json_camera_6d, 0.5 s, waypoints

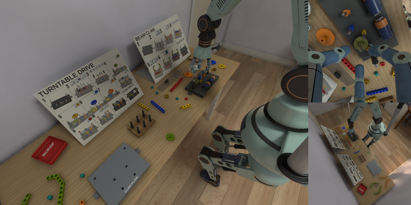R 255 -187 817, 7 64 77, -21 76 -62, 36, tips 0 -26 147, 22 13 147, -23 13 147. Base. Camera 1355, -6 -65 -76
{"arm": {"position": [0.255, -0.187, 0.817], "rotation": [0.976, 0.116, -0.183, -0.206, 0.759, -0.617], "gripper": 0.036, "thumb": [0.000, -0.026, 0.147], "index": [0.022, 0.013, 0.147], "middle": [-0.023, 0.013, 0.147]}, "base": [0.000, 0.000, 0.000]}

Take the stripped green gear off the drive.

{"arm": {"position": [0.251, -0.143, 0.858], "rotation": [0.981, 0.096, -0.166, -0.181, 0.757, -0.627], "gripper": 0.036, "thumb": [0.000, -0.026, 0.147], "index": [0.023, 0.014, 0.147], "middle": [-0.022, 0.013, 0.147]}, "base": [0.000, 0.000, 0.000]}
